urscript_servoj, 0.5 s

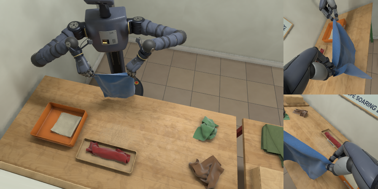R joints 83 46 -53 127 74 -93 74, 456 -102 333, -4 29 -96, 99 11 0, 0, tips 14 38 125, 16 52 126, 6 45 63, -10 43 56, -22 42 51. L joints 99 53 -74 107 110 -74 -12, 477 146 333, 0 0 -100, -36 93 0, 0, tips 13 -39 125, 21 -50 125, 5 -47 125, -12 -46 122, -28 -49 110. Torso joints 679. Base. Camera 1196 131 1219, -53 5 -85, 11 99 -1
servoj([1.4496, 0.7983, -0.9169, 2.2118, 1.2983, -1.6237, 1.2900]) # right
rq_move(255) # right
set_thumb([0.014, 0.038, 0.125]) # right
set_index([0.016, 0.052, 0.126]) # right
set_middle([0.006, 0.045, 0.063]) # right
set_ring([-0.010, 0.043, 0.056]) # right
set_little([-0.022, 0.042, 0.051]) # right
servoj([1.7211, 0.9334, -1.2881, 1.8712, 1.9203, -1.2965, -0.2040]) # left
rq_move(255) # left
set_thumb([0.013, -0.039, 0.125]) # left
set_index([0.021, -0.050, 0.125]) # left
set_middle([0.005, -0.047, 0.125]) # left
set_ring([-0.012, -0.046, 0.122]) # left
set_little([-0.028, -0.049, 0.110]) # left
set_torso([0.679])
set_base([0.000, 0.000, 0.0000])

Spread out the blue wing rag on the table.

servoj([1.4487, 0.8009, -0.9149, 2.2124, 1.3016, -1.6234, 1.2876]) # right
set_thumb([0.016, 0.053, 0.120]) # right
set_index([0.019, 0.038, 0.120]) # right
set_ring([-0.011, 0.043, 0.056]) # right
set_little([-0.021, 0.041, 0.052]) # right
servoj([1.7219, 0.9333, -1.2878, 1.8702, 1.9211, -1.2982, -0.2055]) # left
set_thumb([0.016, -0.057, 0.119]) # left
set_index([0.020, -0.039, 0.122]) # left
set_middle([0.005, -0.045, 0.124]) # left
set_little([-0.028, -0.050, 0.110]) # left
set_base([0.000, 0.000, 0.0005])
